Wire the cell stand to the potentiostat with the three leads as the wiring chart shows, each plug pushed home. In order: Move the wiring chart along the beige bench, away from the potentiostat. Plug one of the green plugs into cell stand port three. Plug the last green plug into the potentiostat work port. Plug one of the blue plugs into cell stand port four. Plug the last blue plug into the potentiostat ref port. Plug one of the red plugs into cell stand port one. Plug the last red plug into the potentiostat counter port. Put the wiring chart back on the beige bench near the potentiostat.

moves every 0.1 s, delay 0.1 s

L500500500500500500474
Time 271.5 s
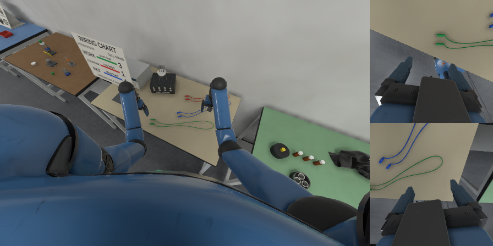C561 R543669367500600500598500480094e552635291 L426678369500600500598500480094e444645295

R505500498502500500500 L496502499502500500500
R512501494505500499500 L489505496504499499500
R524503488510499499500 L478510492508498498500
R536503483515499498500 L467515490512498498500
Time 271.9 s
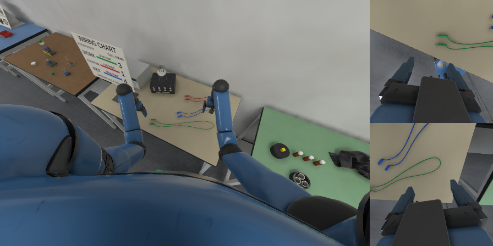C561 R547669365501600506598501480094e553637288 L422680367501600505598500480078e444646292

R545503478517499497500 L460518487514497498500
R548502474517498497500 L457519486515497497500
R549500473516498498500 L457520486516497497500
R549499473514499498500 L457520487515497498500
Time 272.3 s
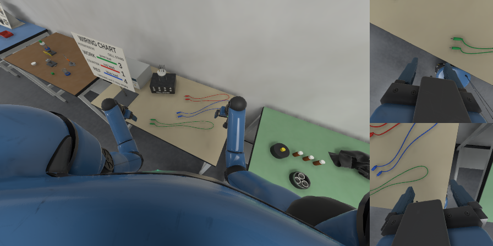C561 R570670354503594534599503483094e561649262 L402690361505596529599499485068e441650279

R549498472513499497500 L458519488514497499500
R548497471512499497500 L459518488514497499500
R548495470511500497500 L460517488514497499500
R548494470510500497500 L460516488514497499500
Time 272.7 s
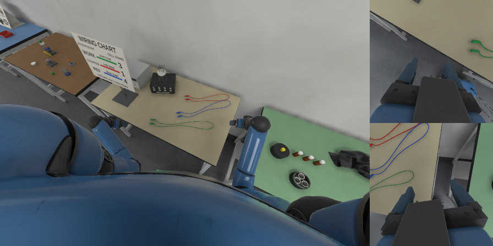C561 R589669343505587549599503485094e562652248 L386697356505588547599500489068e440651273

R547493469509499498500 L461516488513497499500
R546492469508499498500 L462515488513497499500
R545492469506499498500 L464514488512497499500
R543492471505500498500 L466513489511497499500
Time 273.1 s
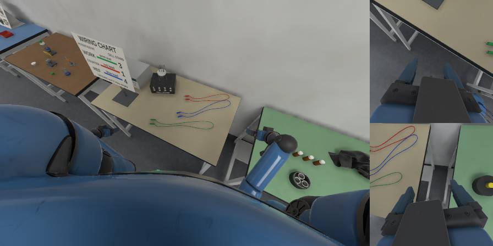C561 R610666329506579561599502487094e560653238 L369704351505577564600499493068e435650271

R534494477504500498500 L473510491509498500500
R523496484503500498500 L481507494506499500500
R513498491 L490504497503499500500
R506499497
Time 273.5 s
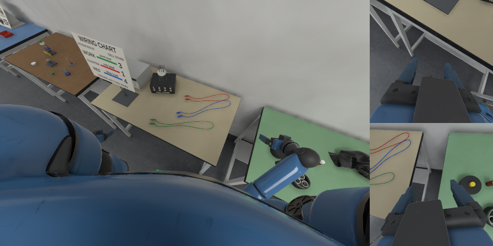C561 R623663320508575566599500488094e560653238 L358708347504568573600499495068e427648272

hold
L500499500
hold
hold
hold
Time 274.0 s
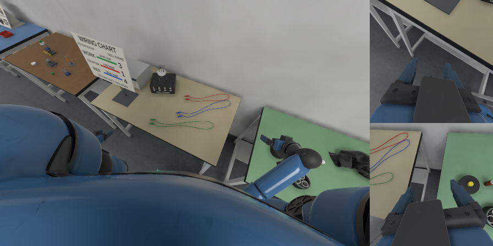C561 R624663320508575565599500487094e561653238 L358708347503568573600500496068e426648271

L500500500 B500505495
B500513487
B501522480
B502530473
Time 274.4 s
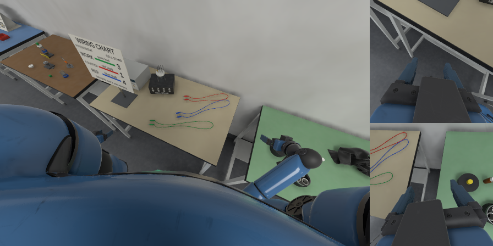C561 R623663320508575565599500487094e560653239 L357707347503568573600500496068e425648271

B502537466
B502543460
B503548456
B504550453
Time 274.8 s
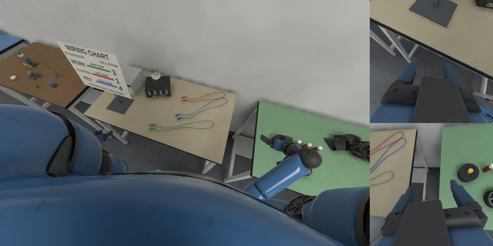C561 R624663320508575565599500487094e564653239 L358708347503568573600500496068e428648270

B504551451
B504552450
B503552451
B503549454
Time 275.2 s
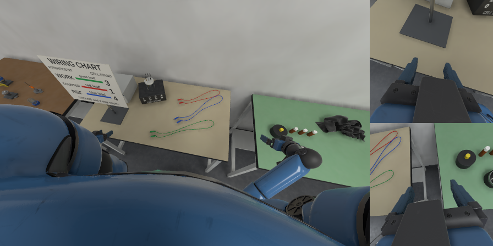C561 R624663320508575565599500487094e563653239 L358708347503568573600500496068e428648270

B503544458
B503539463
B502533469
B501526476
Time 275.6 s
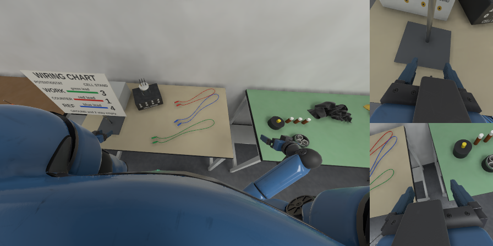C561 R625663320508575565599500487094e564653239 L358708347503568573600499496068e429648270

B500517484
B500508492
hold
hold
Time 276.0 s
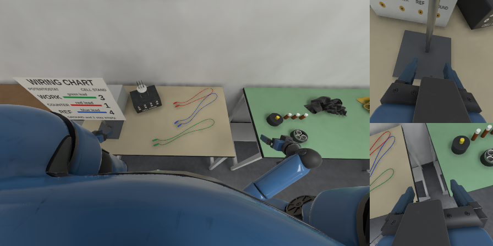C561 R624663320509575565599500487094e562653238 L358708347503568573600499496068e427648272

hold
hold
hold
R498499500
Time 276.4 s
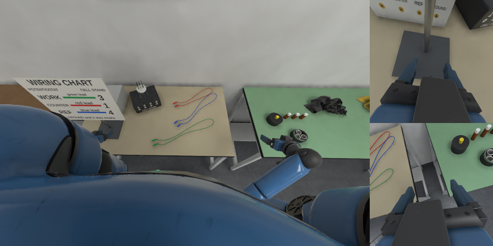C561 R624663320508575565599500487094e560653238 L358708347503568573600500496068e426648272

hold
hold
hold
hold
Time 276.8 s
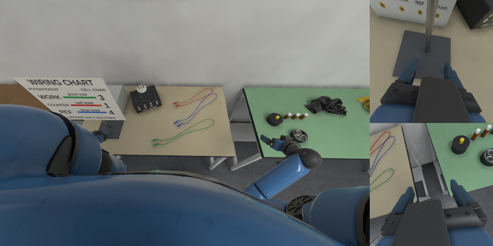C561 R624663320508575565599500487094e561653238 L358708347503568573600500496068e426648272

L499501501
L497502502501500500500
L492504504504499500500
L487505507506498500500
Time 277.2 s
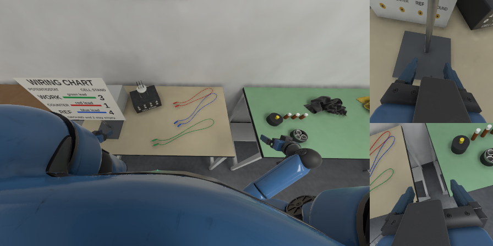C561 R624663320508575565599500487094e561653238 L356709348503566575600500497068e424647272

L491504512505498500500
L497503515
L501502510
hold
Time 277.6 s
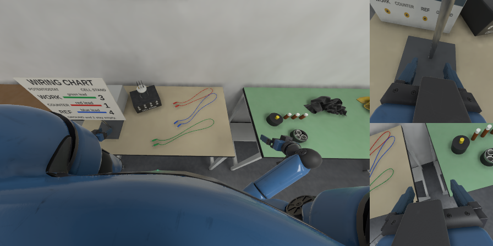C561 R624663320508575565599500487094e561653238 L354711353501563578600500498068e421645275

hold
hold
L500501505
L500502512
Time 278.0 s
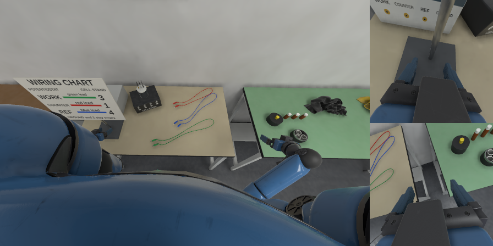C561 R624663320508575565599500487094e561653238 L354711353501563578600500498068e420645275

L500503518
L500503521
L500502521
L500502518
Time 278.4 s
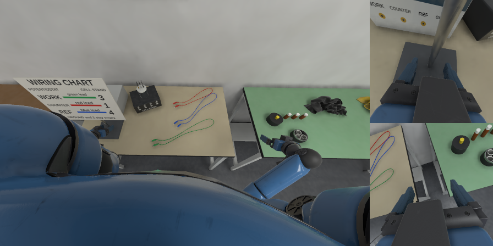C561 R624663320508575565599500487094e561653238 L354712361502563578600500498068e417643279

L501502513
L500501508
L500500504
hold
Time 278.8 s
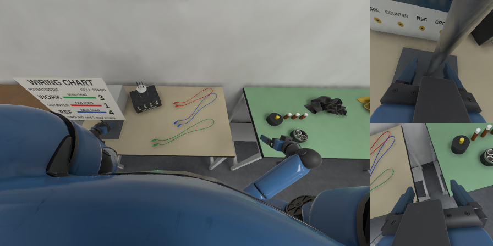C561 R624663320508575565599500487094e561653238 L354713367501563578600500498068e414640283

hold
L500500500500499500460
L500500500500500500460
L501499500500500500460
L500499499
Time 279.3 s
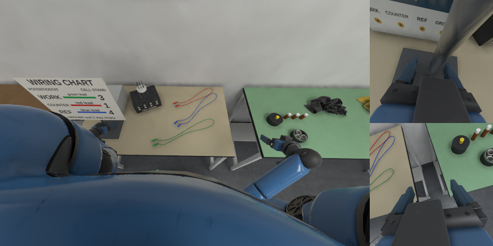C561 R624663320508575565599500487094e561653238 L354713367501563578600500498068e414640284

hold
L499500500500500500460
L500500500500500500462
L500499500
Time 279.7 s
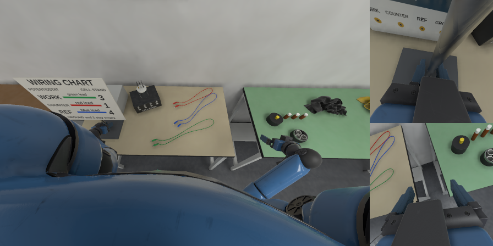C561 R624663320508575565599500487094e561653238 L354713367501563578600500499028e414640283

hold
hold
hold
hold
L500494500
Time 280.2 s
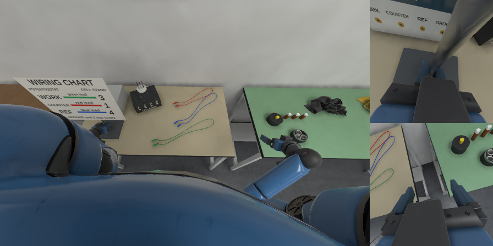C561 R624663320508575565599500487094e561653238 L354713367501563578600500499018e414640283

L500487500
L500478501
L499471501501500501500
L499472496
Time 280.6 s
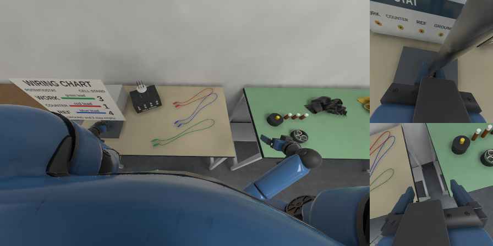C561 R625663319509575565599500487094e562653237 L355709366501564577600499499018e418642281

L500481495
hold
hold
L501494499497500501500
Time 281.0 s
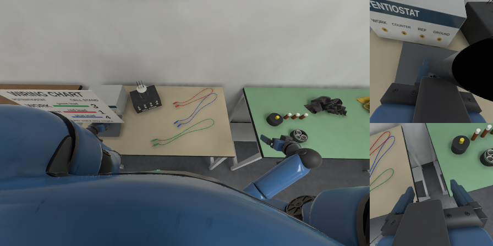C561 R624663320508575565599500487094e561653238 L355705366501562578600500499018e419643280

L505494497495500501500
R503500497 L513493494493502500500
R504500495 L521490492493503501500
R505500494500499501500 L536491490493505501500
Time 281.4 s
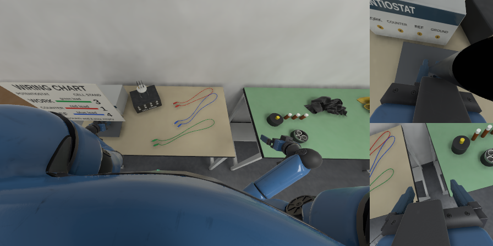C561 R625663319509575565599500487094e562653237 L358705365502569572600499497018e422644279

R505500494 L549491491493508501500
R504500495 L555492493495510501500
R504500496501499501500 L556493494498511500500
R503499496 L557494494500511500500
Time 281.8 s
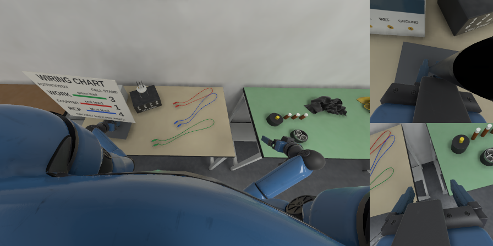C561 R625662318507575565599501488094e562653238 L379704363509576565599501485018e434649275

R503499496 L557494494501511500500
R503499495 L557494494500511499500
R503499495500499501500 L557493493500510499500
R503499496 L557493493500510499500
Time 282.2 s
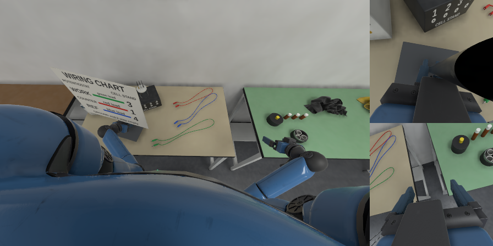C561 R626662317506575566599501489094e562653238 L404704361519576562595500470018e446652267

R503500496 L557494493501511499500
R503500496 L556494492501511499500
R502499496500499501500 L556493491501510499500
R502499496 L556493491500510499500
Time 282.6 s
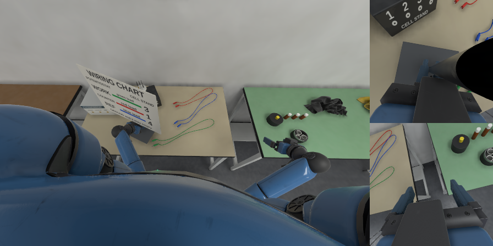C561 R627662316505575566599502490094e563653238 L428704359529576559589501455018e454653258

R503499496 L556494491500510499500
R503499496 L555494490501510499500
R502499496 L555493490501510499500
R502499496501499501500 L556493489501510499500
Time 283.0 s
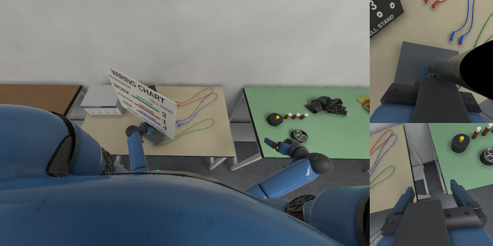C561 R627662315504575565600503491094e564653239 L453704356537576553582500443018e457652250

R502499496 L555493489501510499500
R502499496 L555494489500510499500
R502499496 L555493489500510499500
R501499496500499501500 L554494488501510499500
